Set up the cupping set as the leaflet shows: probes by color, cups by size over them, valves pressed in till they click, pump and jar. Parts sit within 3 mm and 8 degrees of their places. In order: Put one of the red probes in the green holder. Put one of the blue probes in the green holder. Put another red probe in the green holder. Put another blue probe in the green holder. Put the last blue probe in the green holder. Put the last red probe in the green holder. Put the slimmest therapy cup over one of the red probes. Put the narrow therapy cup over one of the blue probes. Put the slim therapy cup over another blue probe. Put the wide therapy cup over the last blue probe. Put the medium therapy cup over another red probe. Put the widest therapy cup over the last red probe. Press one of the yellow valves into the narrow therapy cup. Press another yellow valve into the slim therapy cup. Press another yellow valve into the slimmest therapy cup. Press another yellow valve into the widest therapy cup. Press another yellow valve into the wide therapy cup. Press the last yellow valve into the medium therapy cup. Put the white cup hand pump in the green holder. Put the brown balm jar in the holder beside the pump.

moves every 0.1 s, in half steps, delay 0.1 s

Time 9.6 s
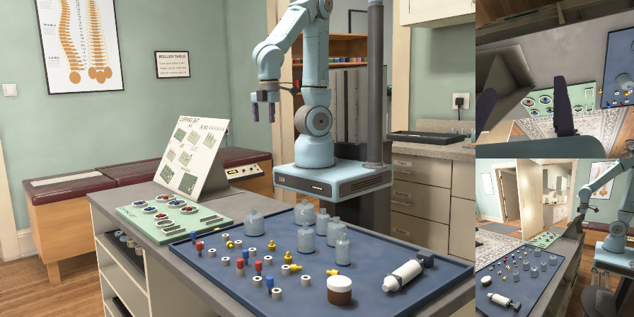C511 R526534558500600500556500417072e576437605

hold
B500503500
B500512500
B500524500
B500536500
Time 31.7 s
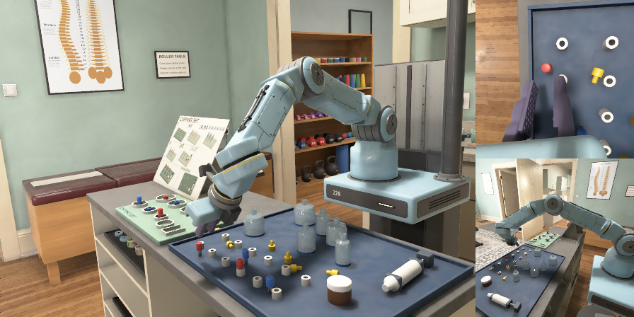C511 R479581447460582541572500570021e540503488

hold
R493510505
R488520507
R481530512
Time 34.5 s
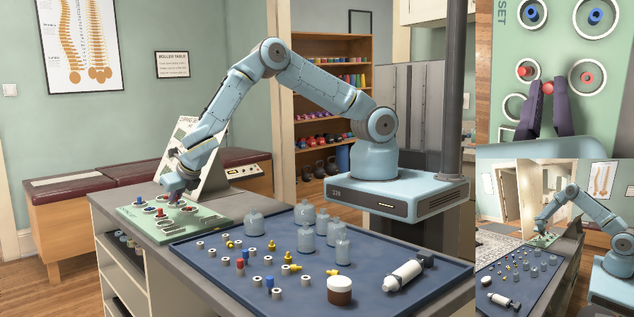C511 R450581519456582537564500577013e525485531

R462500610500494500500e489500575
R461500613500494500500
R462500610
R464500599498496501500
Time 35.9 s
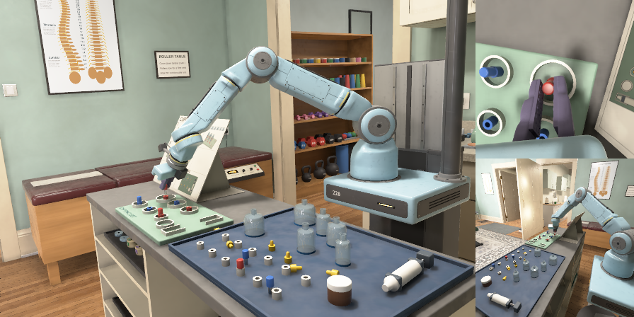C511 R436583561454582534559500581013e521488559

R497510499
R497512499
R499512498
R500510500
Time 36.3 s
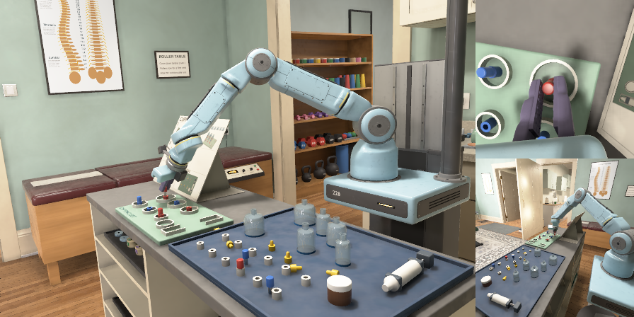C511 R436585561454582534559500581013e520490559

R500510500
R500512500
R500512500
R500508500
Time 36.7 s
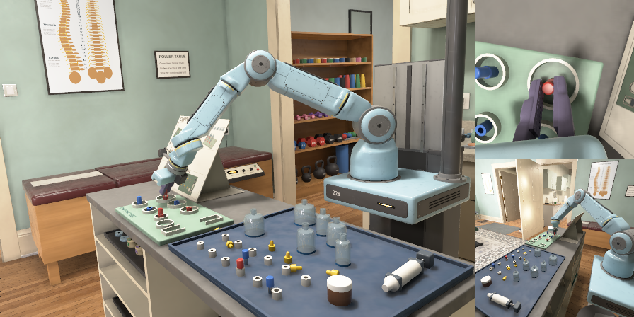C511 R436587560454582534559500581013e519491558

hold
hold
R500502500500500500510
R500502500500500500508
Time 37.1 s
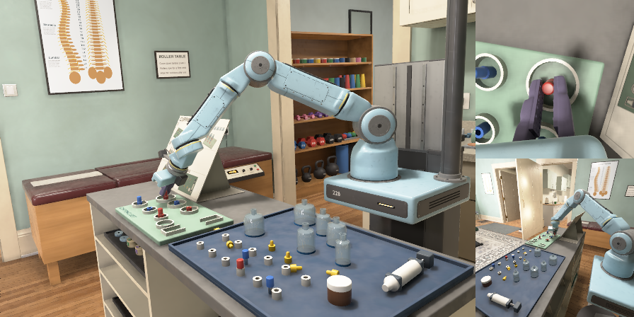C511 R436588561453582534559500581013e519492558

hold
hold
hold
R501496502
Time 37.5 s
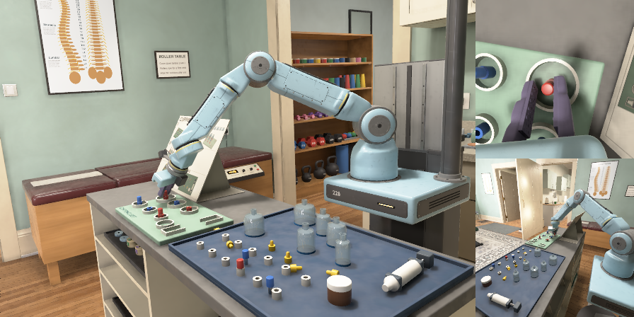C511 R436588561453582534559500581021e519492558

R503490503
R503474501e509484511
R506462489
R524466458500498500500
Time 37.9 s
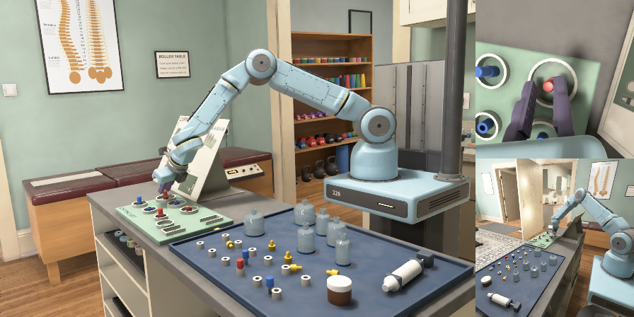C511 R437583560453582534559500581021e521488559

R544480422
R554490403500496500500
R557498400
R557502400500496500500e516482444
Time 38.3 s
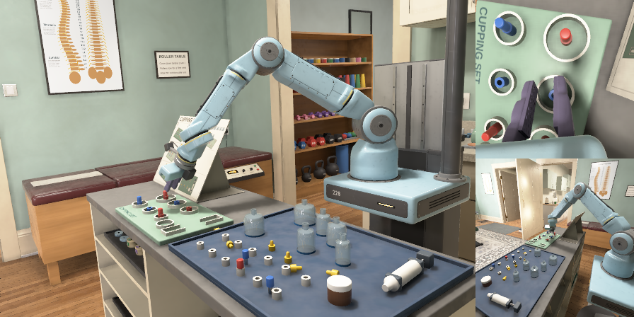C511 R447580541452582532557500582021e525481547

R556500398500496500500e516486448
R558500397501496497500
R559500394501496497500
R558500397500496500500
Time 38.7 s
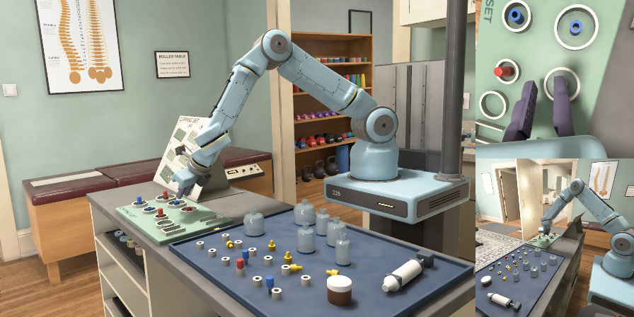C511 R460581518452582531554500584021e529478535

R556500398500496500500
R558502397500496500500e516502444
R556502398500496500500
R558500397500496500500
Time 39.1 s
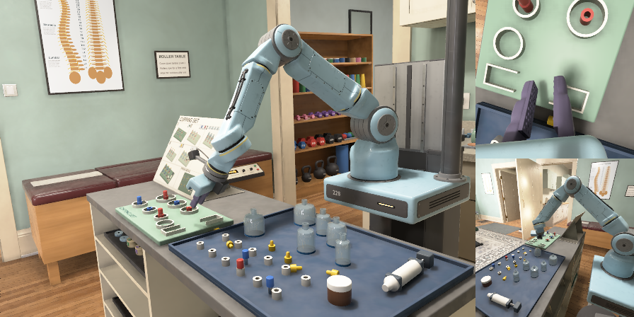C511 R470581498451582530551500586021e532478525

R557500395500496500500
R557500395500496500500
R557500395500496500500e522516442
R558500397500496500500
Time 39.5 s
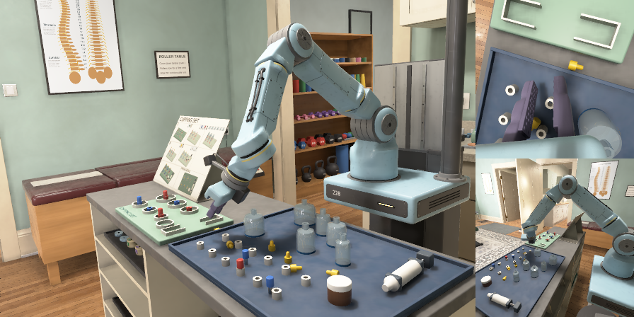C511 R483580475450582528549500587021e538480511

R558500397500496500500
R557500395500494500500
R556500398
R550500409500496500500
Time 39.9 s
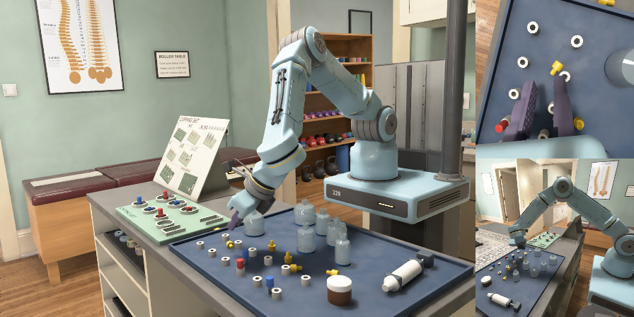C511 R496580450449582526546500589021e545485495

R545500419e521528455
R533500442500498500500
R521500461500498500500
R511500478
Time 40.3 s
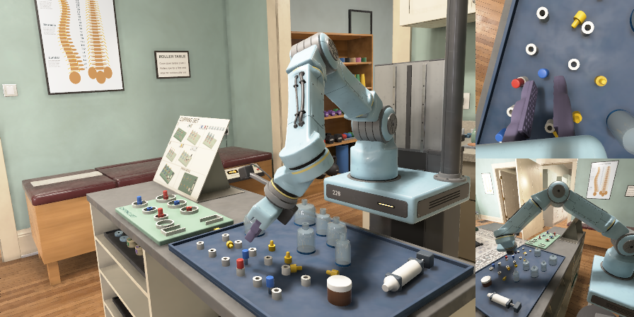C511 R504580436448582525544500590021e549490487

hold
hold
hold
R494510502
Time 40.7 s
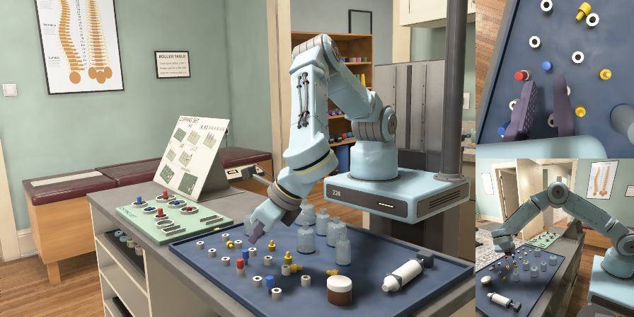C511 R504581435448582525544500590021e550491486

R486520503
R479530506
R475534508
R478530509
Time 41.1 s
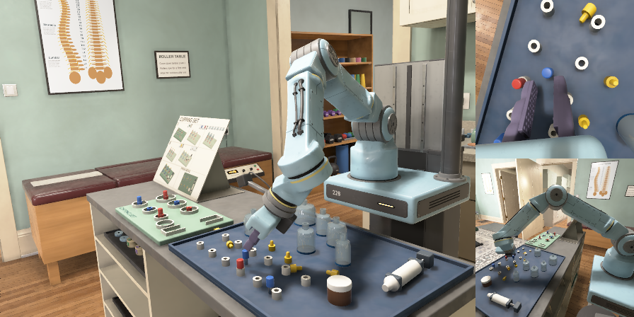C511 R500586437448582525544500590021e547495485

R483524507
R491514504
R496508500500500500491
R497502499
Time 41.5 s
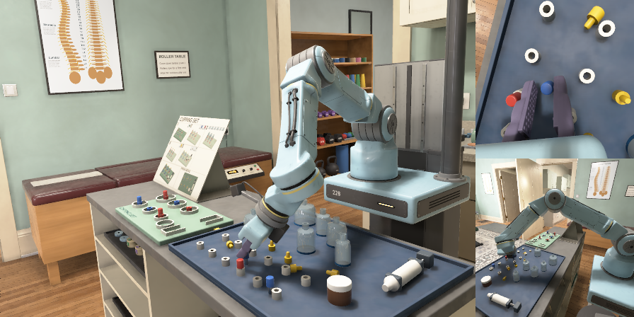C511 R498590438448582525544500590021e546497485

hold
hold
R498496501500500500497
R494480507
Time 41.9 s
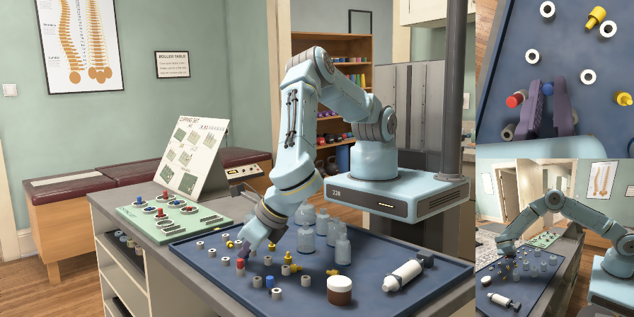C511 R497590438448582525544500590013e545497485

R486462519500500500496
R471446540500500500508
R456438561
R442444580e476450570
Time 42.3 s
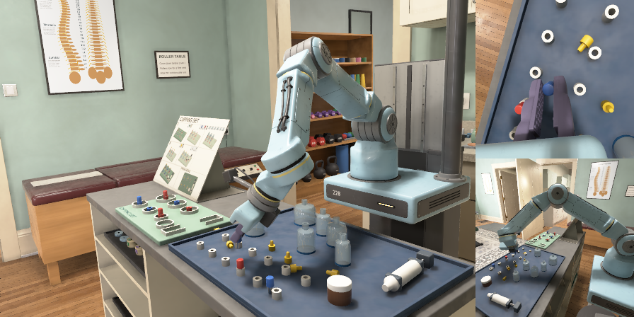C511 R492579446448582525544500590013e544488493

R433460590
R428480594
R427492596
R427500598
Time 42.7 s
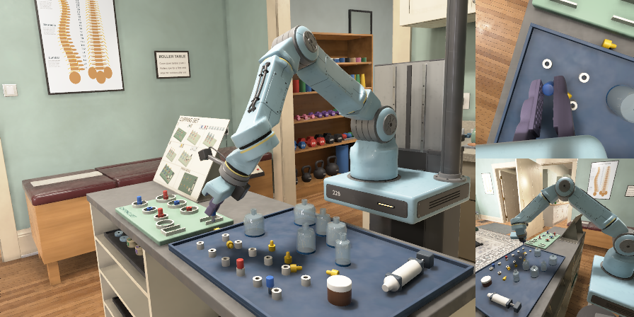C511 R478573463448582525544500590013e540483504

R425500597e466494565
R427500596e467498567
R426500599
R427500596
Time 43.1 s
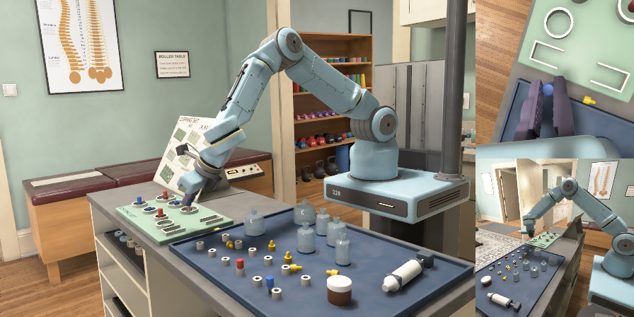C511 R460574488448582525544500590013e531481521

R427500596
R425500597
R426500599e470518566
R427502596
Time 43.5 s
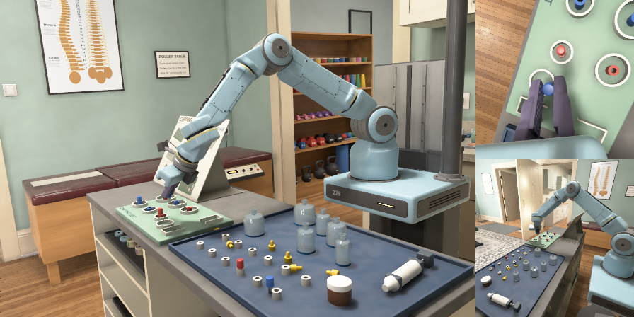C511 R445574509449582526544500590013e525484534

R428508594
R437522584
R448534568
R466540544
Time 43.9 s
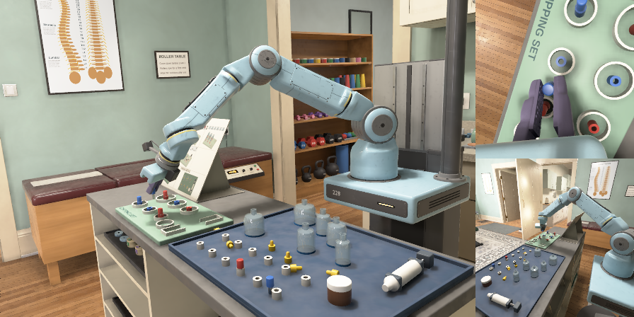C511 R432577526449582526544500590013e521489543

R482536525
R493522509
hold
hold
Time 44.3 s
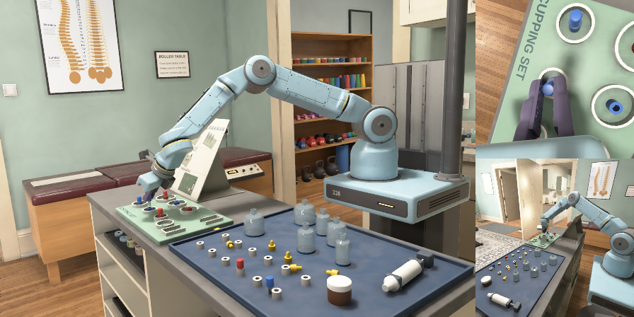C511 R429583531448582526544500590013e517496546

hold
R500500500
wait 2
R500502500
R498506501
R498510501
R500512500
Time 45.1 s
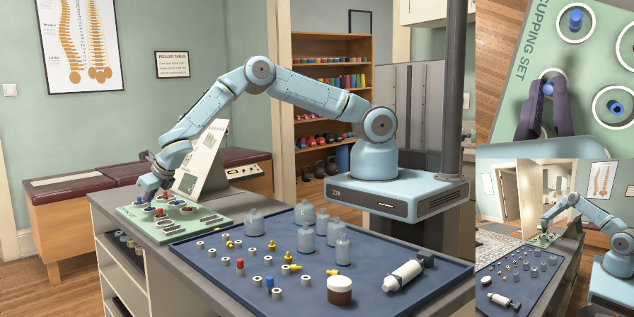C511 R428584531448582526544500590013e517496545

R500512500
R500512500
R500510500
R500510500
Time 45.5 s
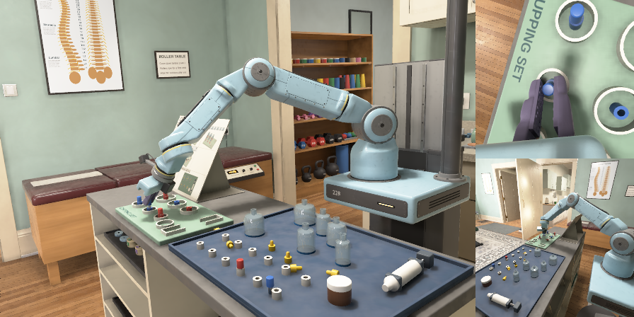C511 R428587531448582526544500590013e516498545

R499510498
hold
R500502500
hold
hold
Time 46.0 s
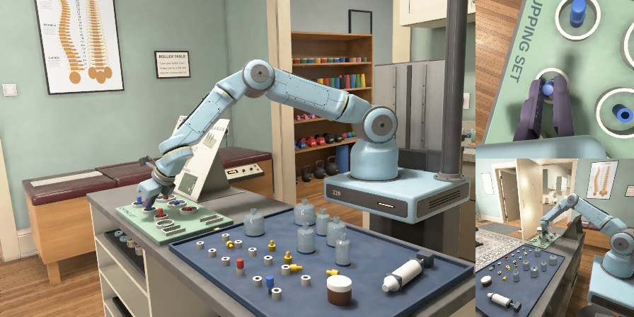C511 R428588530448582526544500590013e516499545

hold
R500500500500500500510
R500500500500500500508
hold
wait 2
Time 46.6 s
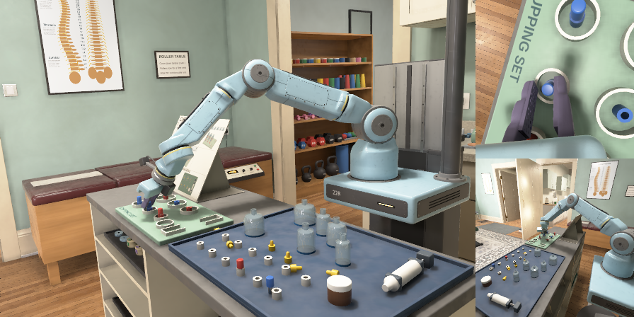C511 R428588531448582526544500590021e516499545

R501498502
R501496504
R501482504
R502464499
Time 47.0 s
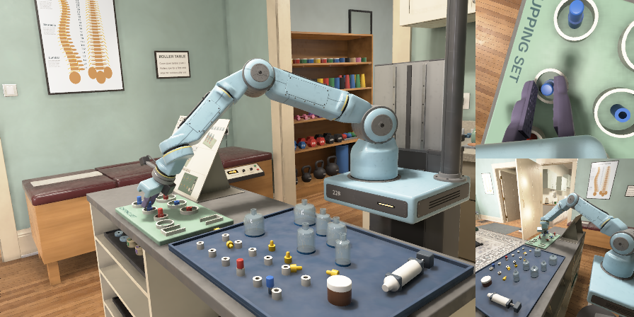C511 R429587531448582526544500590021e516498545

R516462476e514472497
R540476443e517470478
R555488417
R565496409
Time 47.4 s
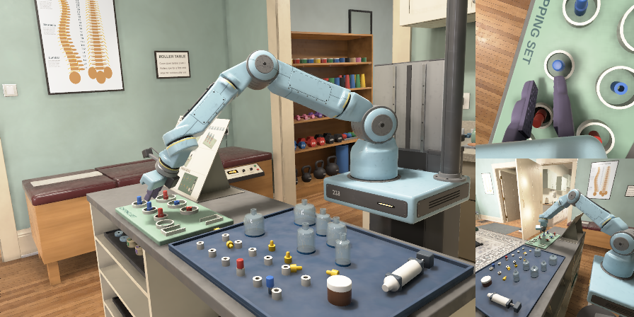C511 R434581523448582525544500590021e519493543

R566500407
R567500404
R567500404
R566500407e523492445
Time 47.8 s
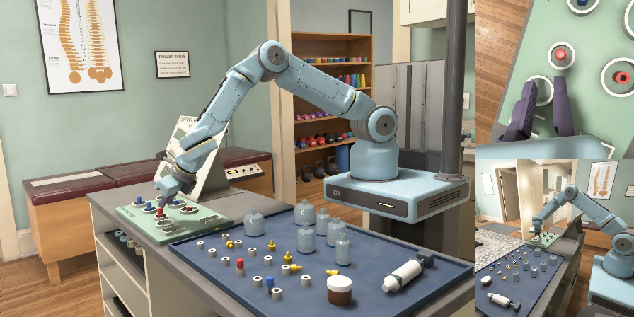C511 R450581500448582525544500590021e525487527

R565500405
R565500405
R567500404
R567500404
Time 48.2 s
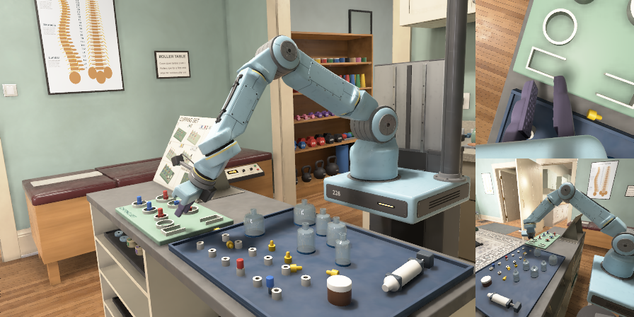C511 R464580479448582525544500590021e531486514

R565500405e525510445
R565502405
R564500407
R567500404
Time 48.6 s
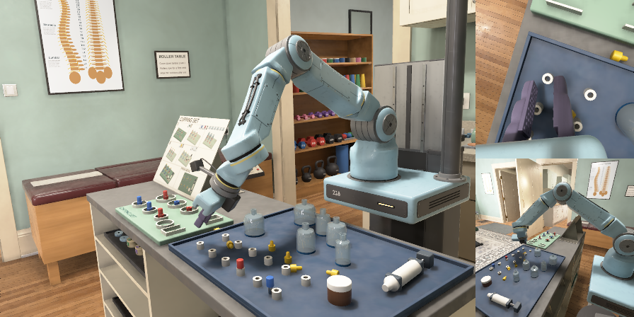C511 R477581460448582525544500590021e536488504

R565500405
R565500405
R567500404e534532441
R567500404
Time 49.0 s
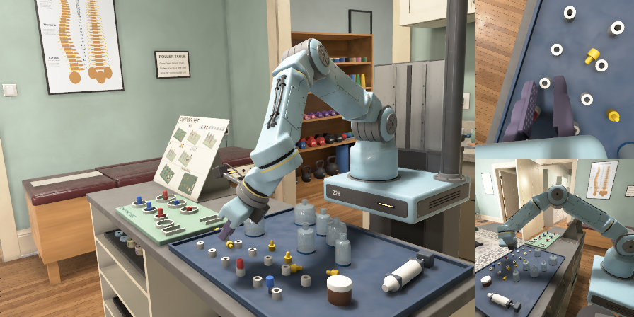C511 R491580439448582525544500590021e544492490

R565502405
R565500405
R561500411
R553500423
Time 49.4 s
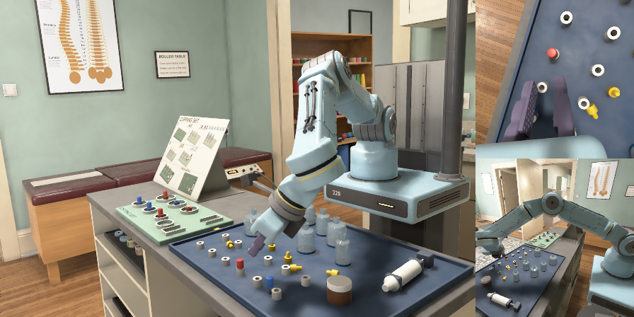C511 R507580416448582525544500590021e556504474

R542502438
R531500455
R519500473
R508500488
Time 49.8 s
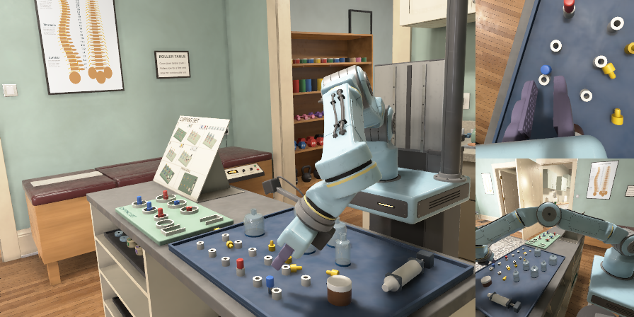C511 R514581406448582525544500590021e562511467

R499500498
hold
hold
R496506501
R489516504
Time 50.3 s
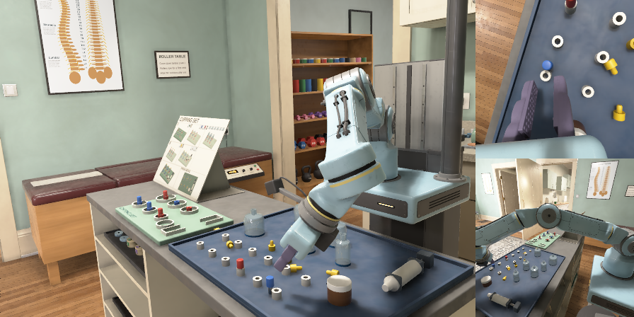C511 R514581406448582525544500590021e563512466

R481526506
R475534508
R478532509
R483526507
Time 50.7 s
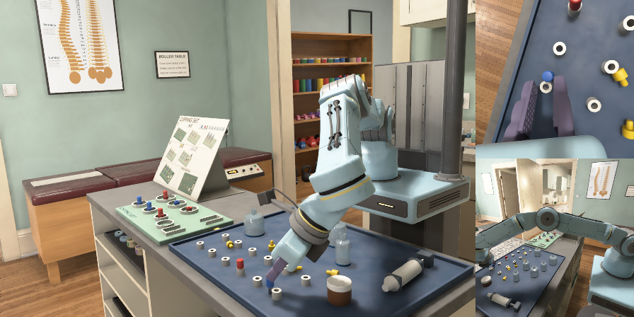C511 R510587407448582526544500590021e561515466

R490516502
R494510500500498500491
hold
R498502501
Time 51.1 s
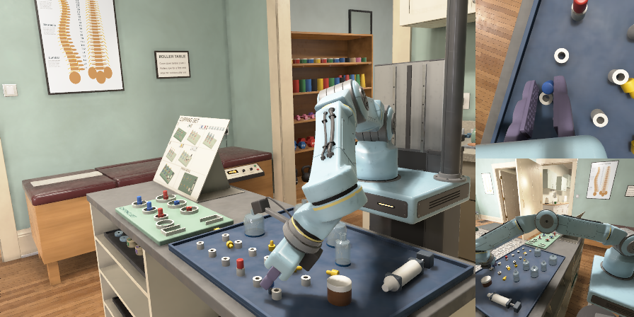C511 R508590408448582525543500590014e560518467

hold
R500500500500500500497
R498488505
R494472513500500500496e486472514
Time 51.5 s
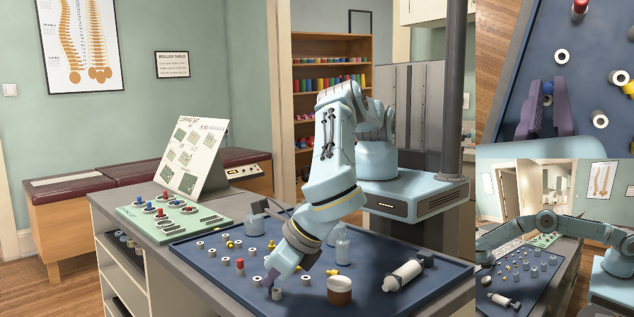C511 R507590408448582525543500590013e560518467

R485454532500502500509
R474446558
R464452581499504498500
R456468595
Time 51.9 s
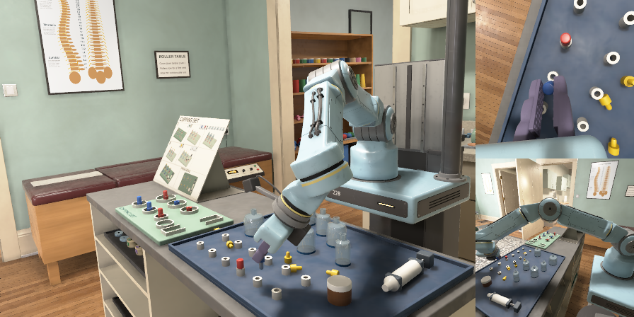C511 R503580417448582525544500590013e555507473

R454484600500504500500
R454492605500506500500e461446570
R453498607e460456568
R452502606500504500500e467460567
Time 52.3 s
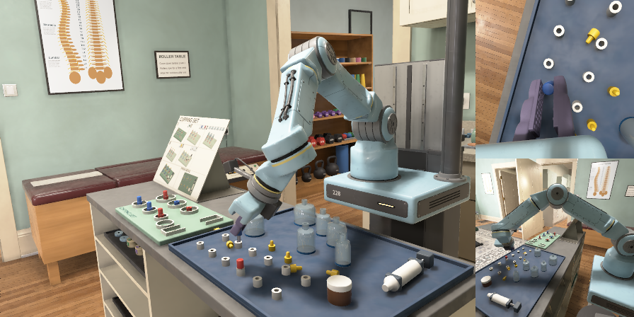C511 R492577442450582527547500588013e545490491

R454500605500504500500e470466564
R454500605500506500500e473470562
R452500606e476472564
R454500605500504500500e476476564
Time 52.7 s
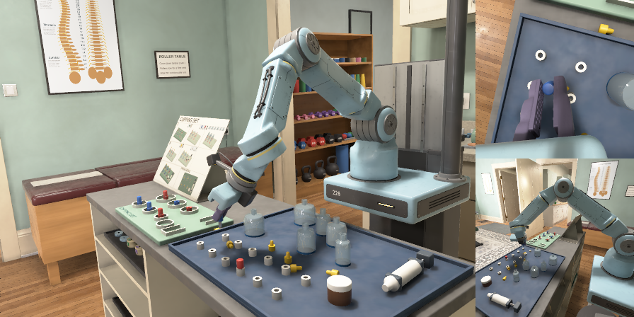C511 R483577462450582528550500587013e540484502

R452500606500504500500
R452500606500504500500
R454500605500504500500
R452500606500506500500
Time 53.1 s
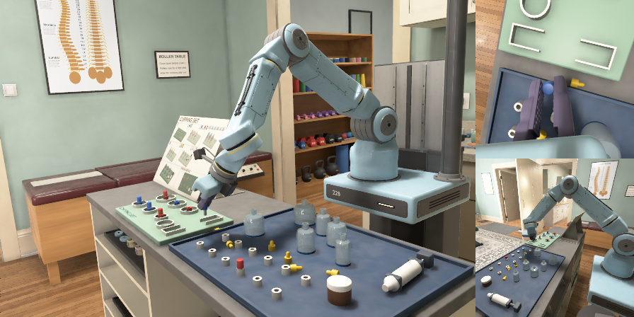C511 R472577488451582530553500585013e535478518

R452498606e480492562
R453500603500504500500e480494564
R454500605500504500500e483498561
R452500606500504500500e485500558
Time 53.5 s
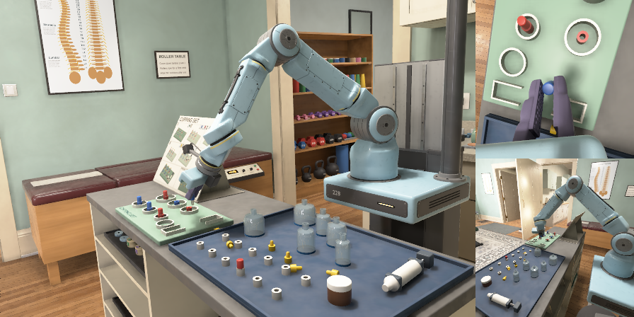C511 R462577511452582532555500583013e531477532

R452500606500504500500e485502558
R452500606500504500500e485506558
R457506597501504502500e484510552
R462512582
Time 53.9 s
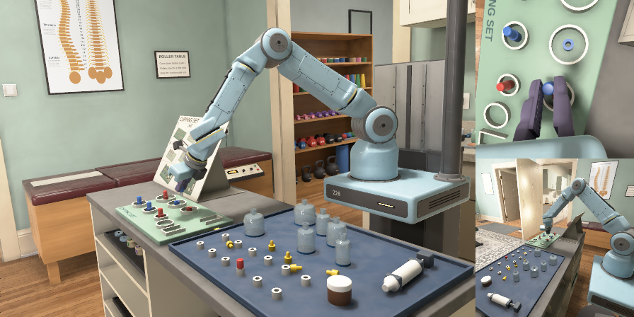C511 R453577532453582533558500582013e529478541

R472520559500502500500
R484528535
R493524514
R498514505
